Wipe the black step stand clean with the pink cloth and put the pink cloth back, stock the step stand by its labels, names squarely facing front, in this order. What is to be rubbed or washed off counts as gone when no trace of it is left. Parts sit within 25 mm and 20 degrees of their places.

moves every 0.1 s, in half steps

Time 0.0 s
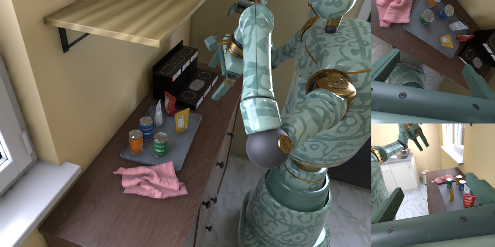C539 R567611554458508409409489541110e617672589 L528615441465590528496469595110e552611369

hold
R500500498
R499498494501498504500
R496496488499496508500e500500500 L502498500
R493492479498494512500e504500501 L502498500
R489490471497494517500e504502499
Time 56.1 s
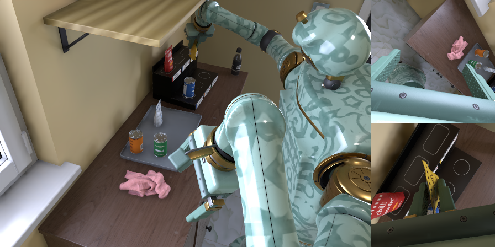C539 R520646561483587547594499535018e596626539 L507615345461590521479469593110e543611278

R497482559500536502500e465486499
R497484557500536500500e446518492
R493486556500536500500e435524488
R491490556500536500500e431520485
R491492556500536500500e435506484
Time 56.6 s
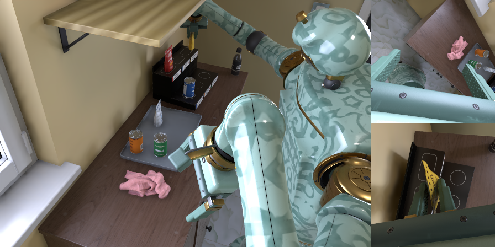C539 R518642579501587549600500497019e582627537 L507615345461590521479469593110e543611278

R491498556502536500500e436498482
R493502558502536500500
R494514550502536500500
R492530540502534500500
R494536527502528500500
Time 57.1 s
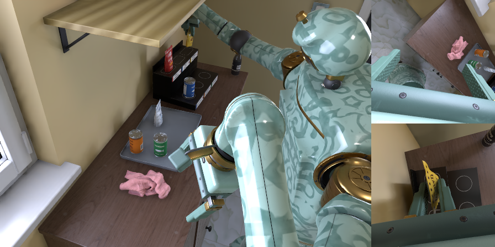C539 R517645592517587547594500466018e565625532 L507615345461590521479469593110e543611278

R496536513502518500500
R498526502502508500500
R498512498
hold
R500500498500500502500
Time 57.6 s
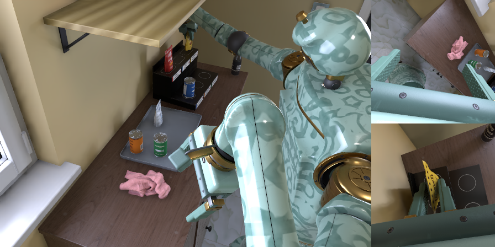C539 R517651594521586546591500458018e562625530 L507615345461590521479469593110e543611278

hold
R500498500500500500500
R498500500
R495502497
R495504497
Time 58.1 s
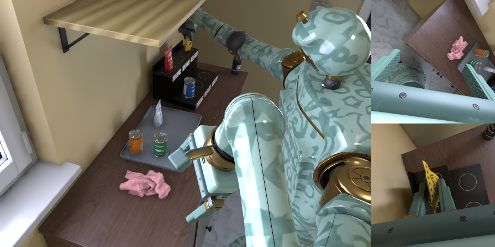C539 R516651594521586546591500458018e562625530 L507615345461590521479469593110e543611278

R493504497
R496506499
R500508498
R502510500
R502510500
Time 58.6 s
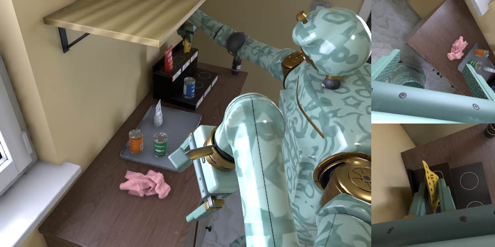C539 R515654593521586546591500458018e562626530 L507615345461590521479469593110e543611278

R500510500
R500498500
hold
hold
hold
hold
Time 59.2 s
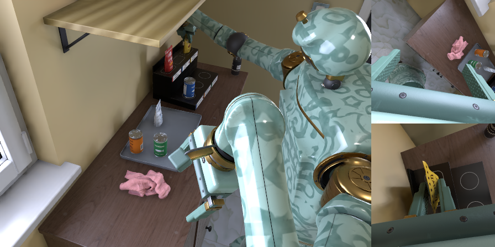C539 R515654593521586546591500458018e562626530 L507615344461590521479469593110e543611278

hold
R502500500500500500540
R502500500500500500540
R500498500500500500535
hold
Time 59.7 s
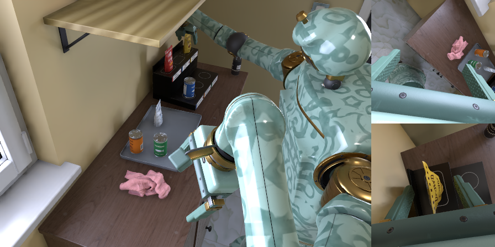C539 R515654593521586546591500458071e561626530 L507615345461590521479469593110e543611278

hold
R498484490500502500500
R494464475500504500500
R488452451503506504500
R487446429510510511500e513516504
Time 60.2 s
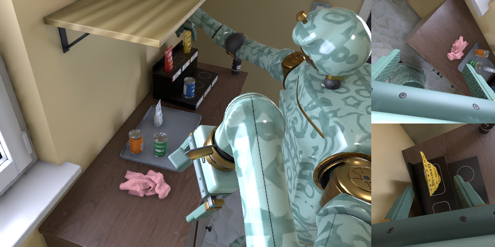C539 R513646586520586546589503455071e560627529 L507615344461590521479469593110e543611278

R489452421517510516500e545492525
R495470420517510518500e562468535
R503488415511510517500e560454531
R503500404509510519500e552450524
R504506396509512521500e541454516
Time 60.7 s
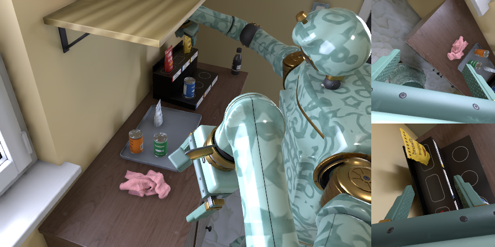C539 R512641562510581558583525450071e574619536 L507615345461590521479469593110e543611278

R505506392505512521500e524458508
R505506392501510520500e509460503
R503506392499510518500e500460500
R501506391497510519500e487456494
R499506389493510517500e476456490
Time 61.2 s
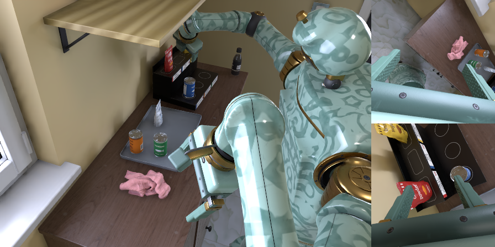C539 R512642536501581559573540444071e576608536 L507615345461590521479469593110e543611278

R493506390488508516500e467452483 Le502496500
R480506390486508514500e455452475
R469506392482508511500e444460468
R457506395479506507500
R448506401479506505500
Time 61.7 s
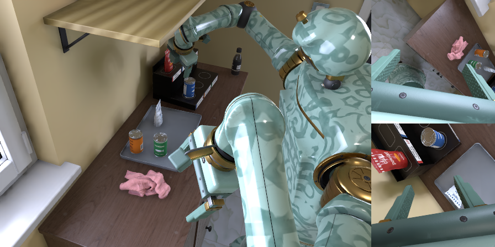C539 R506644507495587549563541434071e563597529 L507615344461590521479469593110e543610278

R441506406478508501500
R435506407479508495500
R435506407478508491500
R437506409480508489500
R439504410482508487500
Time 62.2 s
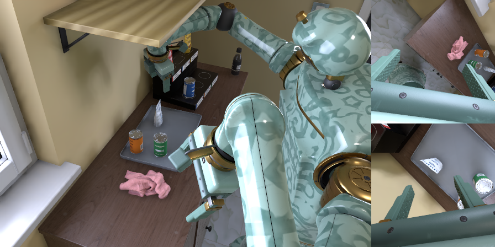C539 R489646483503594533559525423071e542594512 L507615344461590521479469593110e543610278

R439506410485508484500
R441514410489510480500
R446528415490510477500
R454552430492510477500
R467576448495512479500e457572395
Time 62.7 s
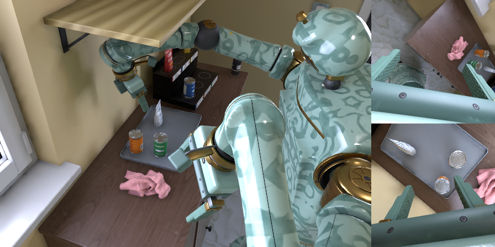C539 R473654459527594522554504416071e525598482 L507615344461590521479469593110e543610278

R483594470497512484500e472582425
R494596487498510490500
R499578496500506498500
R500554500500504502500
R500526500
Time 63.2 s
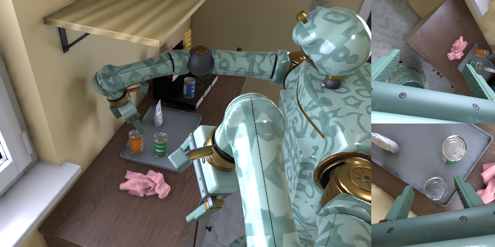C539 R472674456534592519548500412071e521615471 L507615345461590521479469593110e543610278

hold
hold
hold
R498522498500500500497
R495546497
R495554497
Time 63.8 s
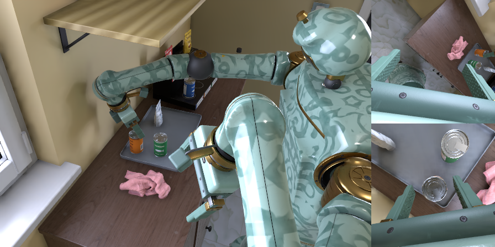C539 R471679456534592519548500412068e521619468 L507615344461590521479469593110e543610278

R498548498
R500538500500502500500
R500530500
R500528500
R500526500
